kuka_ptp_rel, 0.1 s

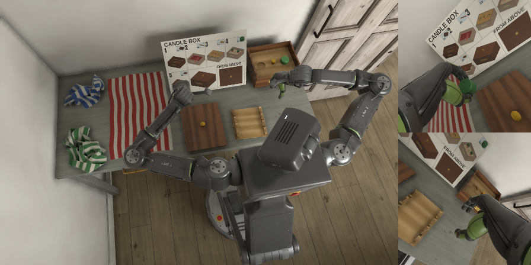R joints 101 49 -85 125 -100 88 -109, 402 -143 1011, -20 -2 -98, 97 10 -20, 55, tips 15 12 124, 24 82 126, 6 82 125, -10 40 66, -22 39 60. L joints 71 69 -58 123 62 -81 51, 463 277 992, 3 0 -100, -100 1 -3, 37, tips 15 -20 124, 24 -73 126, 6 -72 125, -10 -43 56, -22 -42 51. Torso joints 380. Base. Camera -142 307 2052, 36 -5 -93, -18 -98 -2

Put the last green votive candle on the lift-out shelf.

R: PTP_REL {A1 0.00, A2 0.12, A3 0.02, A4 0.08, A5 0.01, A6 -0.03, A7 -0.03}
L: PTP_REL {A1 0.05, A2 -0.05, A3 0.00, A4 0.08, A5 -0.03, A6 -0.11, A7 0.08}
L: GRIP(22.8)
SET_base({forward 0.5, left -27.0, turn_left -0.04})
